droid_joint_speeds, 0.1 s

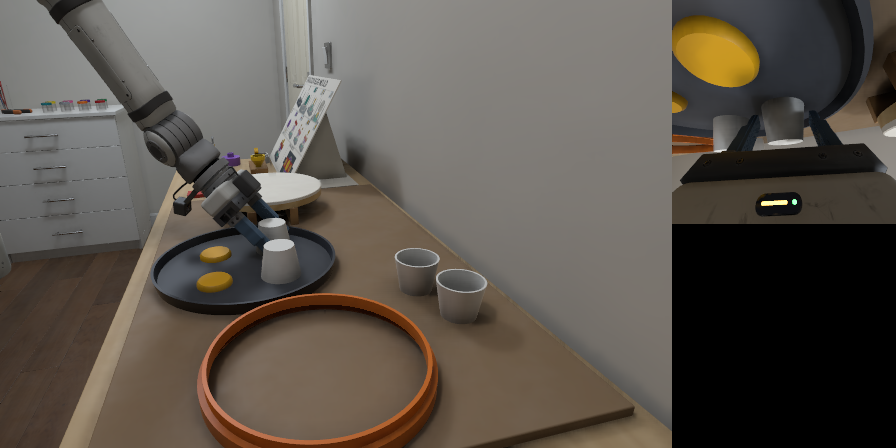R joints -23 37 115 -122 21 146, 648 177 37, 67 -5 -74, 9 100 2, 70. Torso joints 470. Camera 787 -482 316, -5 93 -36, 100 4 -3

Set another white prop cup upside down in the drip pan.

[-0.01, -0.36, 0.00, 1.00, -0.13, -1.33, 0.36, 0.002]
